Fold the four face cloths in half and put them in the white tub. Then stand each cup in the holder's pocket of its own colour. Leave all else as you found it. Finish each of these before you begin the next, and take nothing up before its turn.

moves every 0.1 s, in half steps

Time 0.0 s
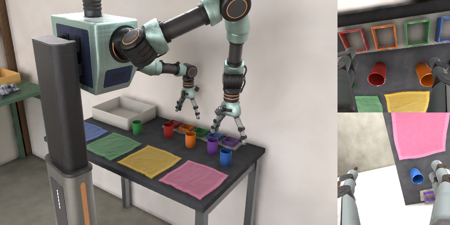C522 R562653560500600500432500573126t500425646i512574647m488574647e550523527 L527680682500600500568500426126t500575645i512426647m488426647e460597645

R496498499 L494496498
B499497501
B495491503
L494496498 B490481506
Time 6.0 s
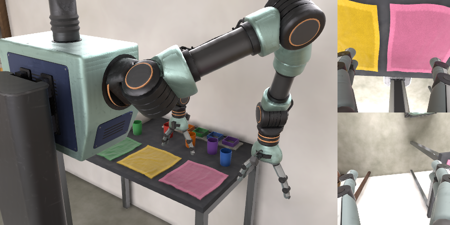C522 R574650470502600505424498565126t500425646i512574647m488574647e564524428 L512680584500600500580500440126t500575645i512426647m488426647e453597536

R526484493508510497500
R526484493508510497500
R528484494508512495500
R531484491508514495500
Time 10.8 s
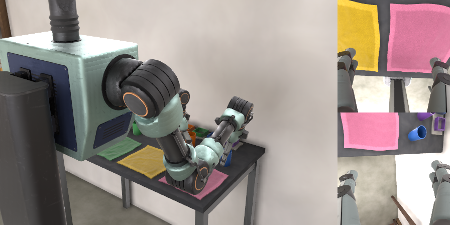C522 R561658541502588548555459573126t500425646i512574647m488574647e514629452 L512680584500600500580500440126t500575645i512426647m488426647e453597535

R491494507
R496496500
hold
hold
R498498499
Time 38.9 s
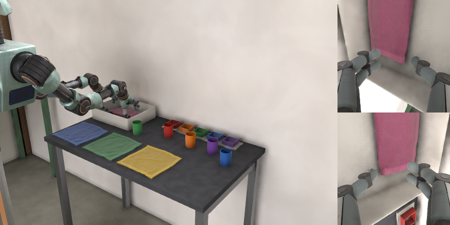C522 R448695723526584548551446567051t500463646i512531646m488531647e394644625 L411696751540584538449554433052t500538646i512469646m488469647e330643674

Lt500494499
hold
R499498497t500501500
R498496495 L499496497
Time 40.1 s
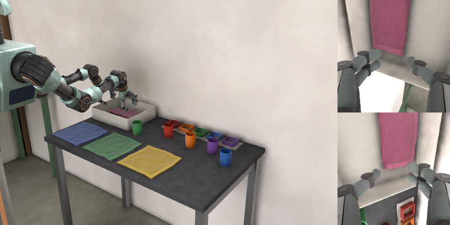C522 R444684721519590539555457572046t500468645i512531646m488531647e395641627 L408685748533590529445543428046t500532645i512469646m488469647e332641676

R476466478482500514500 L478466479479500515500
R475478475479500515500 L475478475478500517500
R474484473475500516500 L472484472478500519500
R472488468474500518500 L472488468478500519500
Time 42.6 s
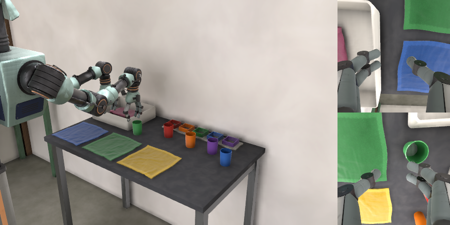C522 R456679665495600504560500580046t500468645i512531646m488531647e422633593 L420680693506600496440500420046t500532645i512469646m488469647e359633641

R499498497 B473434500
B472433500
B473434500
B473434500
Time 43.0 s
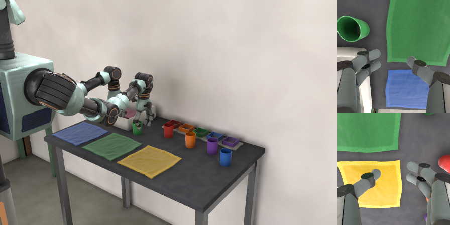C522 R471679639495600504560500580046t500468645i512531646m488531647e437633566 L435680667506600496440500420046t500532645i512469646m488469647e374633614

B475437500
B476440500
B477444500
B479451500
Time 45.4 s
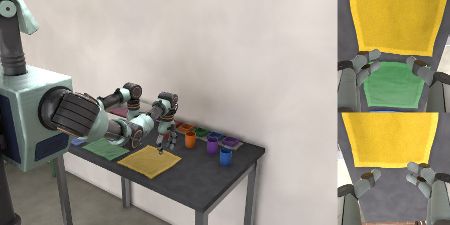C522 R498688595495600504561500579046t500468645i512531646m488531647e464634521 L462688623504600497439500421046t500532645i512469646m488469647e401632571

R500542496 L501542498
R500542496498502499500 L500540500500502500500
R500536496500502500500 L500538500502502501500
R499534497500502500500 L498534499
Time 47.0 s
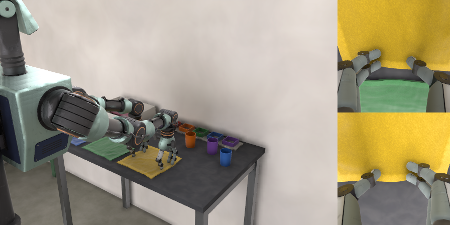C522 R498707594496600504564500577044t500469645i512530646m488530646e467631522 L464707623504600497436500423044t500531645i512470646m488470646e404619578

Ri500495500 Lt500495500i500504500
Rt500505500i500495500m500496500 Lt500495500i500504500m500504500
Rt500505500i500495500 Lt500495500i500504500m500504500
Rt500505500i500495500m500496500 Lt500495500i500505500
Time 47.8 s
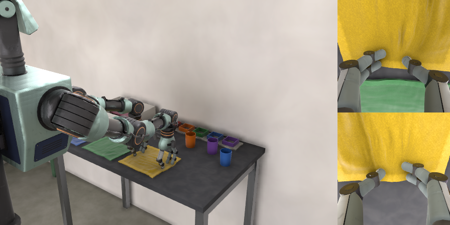C522 R498707594496600504564500577032t500477646i512521647m488530646e467631522 L464707623504600497437501423031t500523646i512479647m488470647e404619578

Rt500504499i500494499 Lt500494500i500505500m500501500
Rt500501499i500494499 Lt500495500i500505500
Ri500494499 Lt500495500i500505500
Ri500494500 Lt500493500i500506500
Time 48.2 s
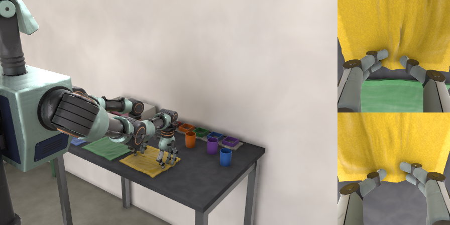C522 R498707595496600504564500577029t500478645i512518647m488530646e467631522 L464707623504600497437500423025t500519646i512483647m488470647e404619578

Ri500494500 Li500506500
Ri500493499 Lt500498499i500507499
Ri500497499 Li500507499
Rt500512496i500488496m500491499 Li500507499
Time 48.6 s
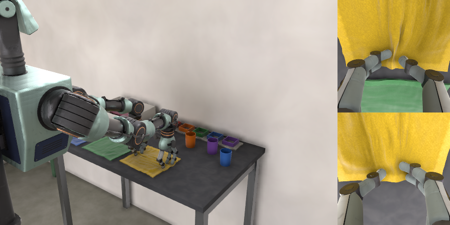C522 R498707595496600504564499577028t500478645i512517648m488529646e467631522 L464707623504600497437500423021t500518646i512489647m488470647e404619578

Rt500524490i500480491m500482495 Li500506500
Rt500530484i500474487m500476492 Li500506500
Rt500522488i500480490m500480493 Li500506500
Rt500518490i500480491 Li500507499
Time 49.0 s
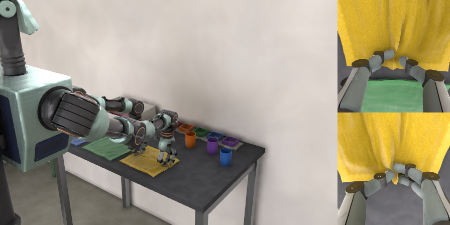C522 R498707594496600503564500577000t500493640i512508644m488513642e467631522 L464707624504600497437501423019t500518646i512493648m488471647e404619578

Rm500488496 Li500503499m500501500
Rt500519490 Lt500487495i500511494m500510498
Ri500479490m500488496 Lt500476488i500519489m500519494
Rt500520489m500487495 Lt500470483i500524486m500525492
Ri500478489 Lt500476486
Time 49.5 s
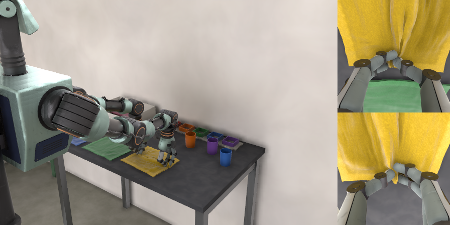C522 R498707594496600503564500577000t500493641i512508645m488513643e467631522 L464707623504600497437500423000t500504640i512498645m488487642e404619578

Rt500521488i500477489m500486494 Lt500481490i500523488
Li500523488m500510497
Lt500482489i500523487
Lt500481489i500524487m500512496
Ri500476488 Lt500481488i500523486m500512495
Lt500480488
R500498496t500522487m500485494 L494502493m500512495
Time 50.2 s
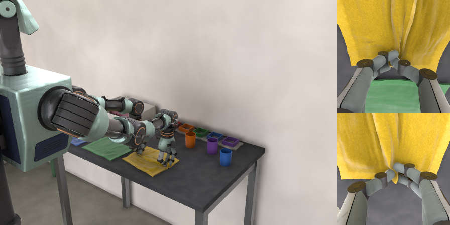C522 R498707594496600503564500577000t500493642i512507646m488513643e467631522 L464707623504600497437500423000t500502641i512500646m488489643e404619578

R500490496 L493494495e493526491
R500480496 L493486495t500480487e486546482
R499472497 L491476495m500513494e486546480
R499466497i500476487 L493466495t500481488e492526488
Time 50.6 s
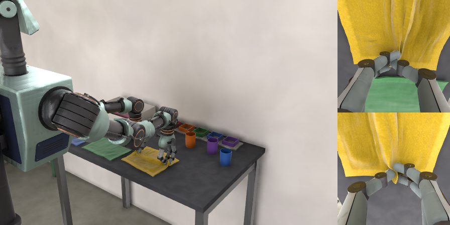C522 R498703594496600503564500577000t500493642i512507646m488512644e466633521 L464703623504600496437500423000t500500641i512504645m488488643e402627575

R500462496502500501500t500523486m500485493 L494460498499500497500e494512493
R501458496 L494458498
R503454499502500501500 L496456500m500514494
R500456500502500501500 L497458501500500500500
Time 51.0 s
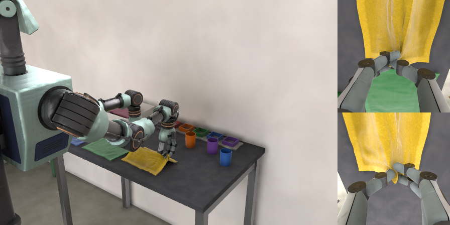C522 R498695595495600505564500577000t500493642i512507646m488512644e465634521 L464695623506600496437500423000t500500641i512504645m488488643e401630572

R501472498 L497470501
hold
hold
hold
R504474501503500497500 L499474502503500497500
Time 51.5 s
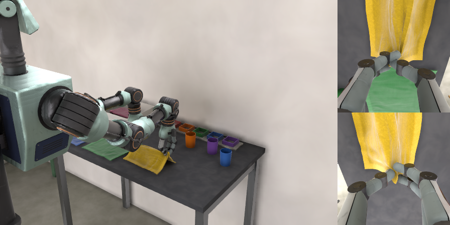C522 R498692595495600505563500577000t500493642i512507646m488512644e465634521 L464692624506600496437500423000t500500641i512504645m488488643e401630572

R507450505508498497500 L500452504505500493500
R510440508508498497500 L503440508505498491500
R511444511508498497500 L506442511505498493500
R513442516508498497500 L509444514505498493500
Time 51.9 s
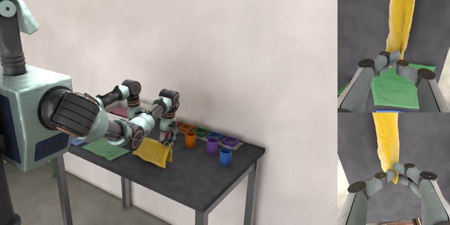C522 R500682597497599511562494578000t500493642i512507646m488512644e465634521 L465682625511599499438506422000t500500641i512504645m488488643e401631571

R515446517510498497500 L511448517505498491500
R517450517511498494500 L510450519508500490500
R516452519514498492500 L512450520511500489500
R517452522514498491500i500475487 L514452520512500490500
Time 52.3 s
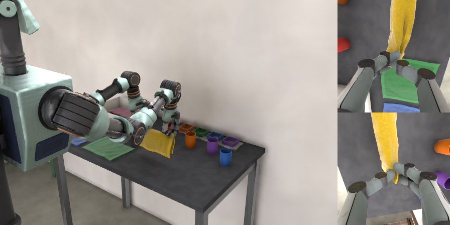C522 R504672602500598518561485578000t500494642i512507646m488512644e466631522 L468671630518598505439515422000t500500641i512504645m488488643e401630572

R520454525514498491500 L515454521513498488500
R522458526514498491500 L519458524511498487500
R522462528514498492500 L520462527511500489500
R520466527514500492500 L519466529511500489500
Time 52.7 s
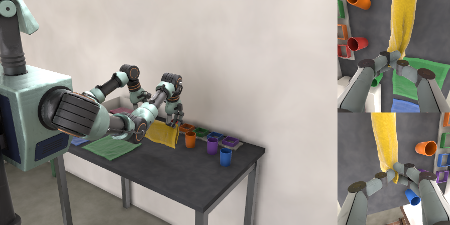C522 R508663608506596528558474577000t500494642i512507646m488512644e468628524 L473663635526596513441526424000t500500641i512504645m488488643e402627574

R520470525514500492500 L518472526510500491500
R517474522511498494500 L515474523509500493500
R516478519508498495500 L512478518509500493500
R513482516506500496500 L511482515507500494500
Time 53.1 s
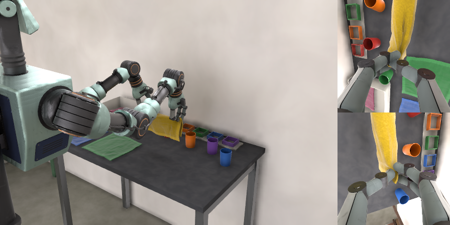C522 R513658614510593536557465575000t500494642i512507646m488512644e470624525 L477658641531593519443535425000t500499641i512504645m488488644e402624576

R509486510506500496500 L508486512504500495500
R505490504m500485493
L500496500
hold
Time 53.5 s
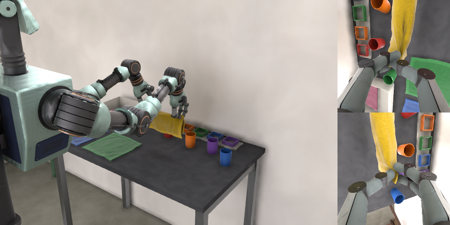C522 R514656616511592538556463574000t500494642i512507646m488512644e470623525 L478656643533592521444537426000t500499641i512504645m488488644e403622577

hold
hold
hold
hold
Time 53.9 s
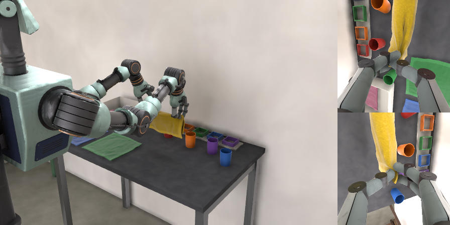C522 R514656616511592538556463574000t500494642i512507646m488512644e470623525 L478656643533592521444537426000t500499641i512504645m488488644e403622577

hold
hold
hold
hold
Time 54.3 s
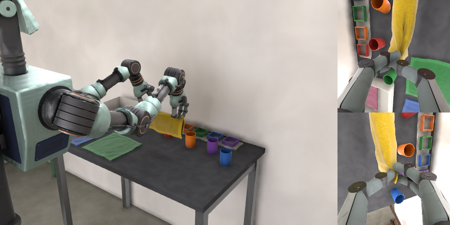C522 R514656615511592538556463574000t500494642i512507646m488512644e470623525 L478656643533592521444537426000t500499641i512504645m488488644e403622577

hold
hold
L496496499
hold
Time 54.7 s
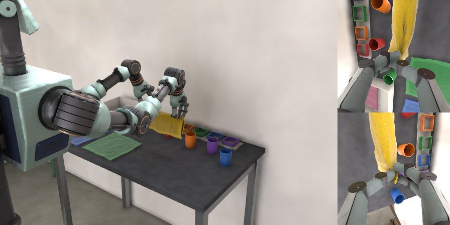C522 R514656616511592538556463574000t500494642i512507646m488512644e470623525 L478656643533592521444537426000t500499641i512504645m488488644e403622577

hold
hold
hold
hold
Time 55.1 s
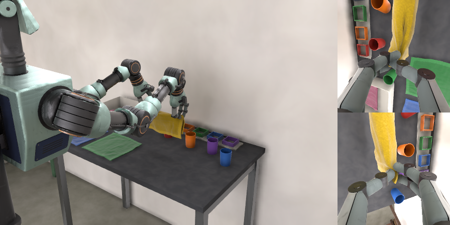C522 R514656616511592538556463574000t500494642i512507646m488512644e470623525 L478656643533592521444537426000t500499641i512504645m488488644e403622577

hold
hold
hold
B501503500
B504509500
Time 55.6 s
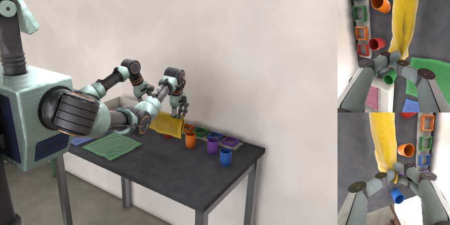C522 R514656616511592538556463574000t500494642i512507646m488512644e470623526 L478656643533592521444537426000t500499641i512504645m488488644e402622577

B507516500
B510524500
B514533499
B517539499
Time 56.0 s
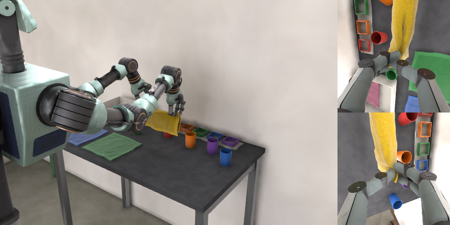C522 R509656624511592538556463574000t500494642i512507646m488512644e465622535 L473656652533592521444537426000t500499641i512504645m488488644e397622586

B519545500
B521550500
B524555499
B526559499
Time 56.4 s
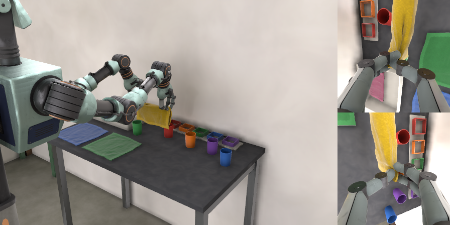C522 R498656644511592538556462574000t500494642i512507646m488512644e454623554 L462656672533592521444537426000t500499641i512504645m488488644e386622606

B527563499
B528565499
B529567499
B528565500
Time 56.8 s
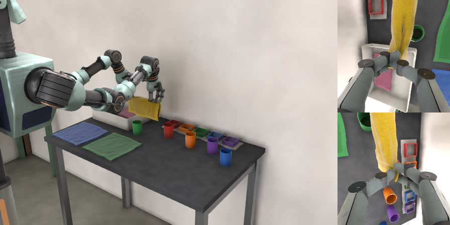C522 R484656670512592538556463574000t500494642i512507646m488512644e440623580 L448656698534592520443537426000t500499641i512504645m488488644e372622632

B528566500
B528564499
B526561499
B524557500
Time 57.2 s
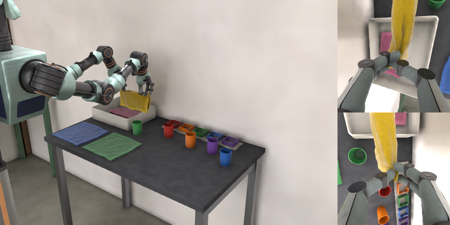C522 R469656696512592538556463574000t500494642i512507646m488512644e425623605 L434656724534592520443537426000t500499641i512504645m488488644e358622658

B523554500
B521548499
B518542499
B515535499
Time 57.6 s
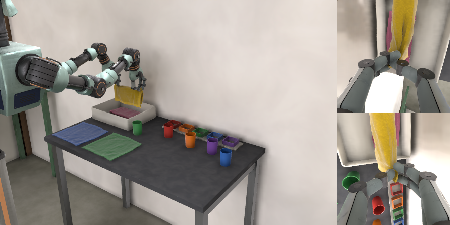C522 R458656716512592538557463574000t500494642i512507646m488512644e414623625 L422656744534592520443537426000t500499641i512504645m488488644e347622678

B512528500
B509520500
B506513500
hold
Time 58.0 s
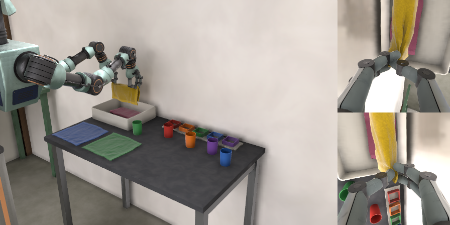C522 R454656725512592538557463573000t500494642i512507646m488512644e409623634 L418656752534592520443537426000t500499641i512504645m488488644e342622687

hold
hold
hold
hold
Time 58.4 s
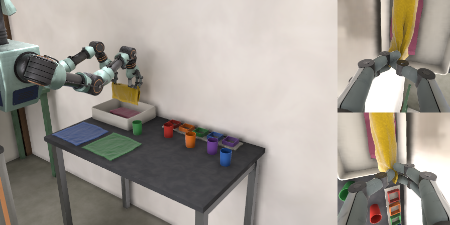C522 R454656724512592538557462573000t500494642i512507646m488512644e409623634 L418656752534592520443537427000t500499641i512504645m488488644e342622687

hold
hold
L497498497
hold
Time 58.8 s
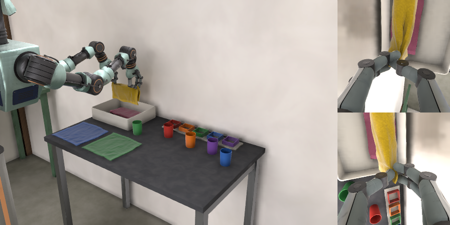C522 R454656724512592538557463573000t500494642i512507646m488512644e409623635 L418656752534592520443537427000t500499641i512504645m488488644e342622687

hold
hold
hold
hold
